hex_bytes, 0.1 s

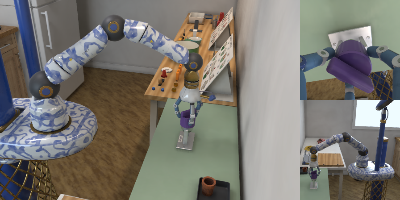R 178 681 1057, 1 100 0, -82 1 -57, 61, tips 0 -37 145, 34 20 147, -34 19 147. Camera 808, 1 49 87, 100 -2 0

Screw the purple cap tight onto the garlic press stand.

8008008008008008008598007EB8068118088007E8815800
